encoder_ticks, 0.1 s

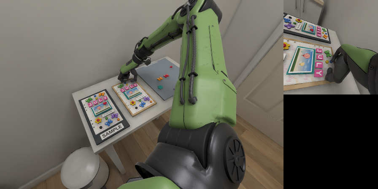R joints -46 121 83 40 90, 487 -420 5, -6 6 -100, 72 70 0, 12, tips 18 28 107, 17 66 107, 7 43 74, -10 40 66. Torso joints 538. Base. Head -51 48. Camera 99 -62 483, 42 -52 -75, -78 -63 0
1529,3427,2993,2501,3070,12,18,28,107,17,66,107,7,43,74,-10,40,66,538,0,0,2048,1466,2596

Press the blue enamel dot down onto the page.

1519,3431,2996,2488,3072,12,17,27,107,17,66,107,7,43,74,-10,41,66,542,0,0,2048,1467,2596
